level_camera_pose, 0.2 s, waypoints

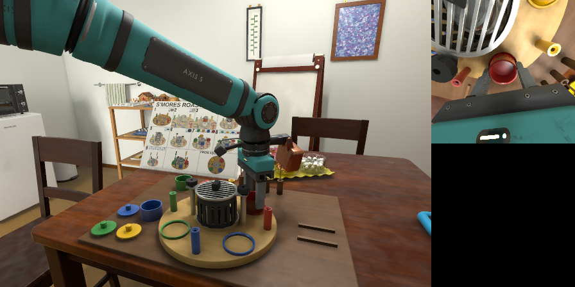R 91 301 552, 0 100 0, -29 0 96, 55. Camera 359, -1 27 96, 100 3 0
R523575388500600500471500596055

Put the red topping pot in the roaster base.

R523575388500600500471500596067
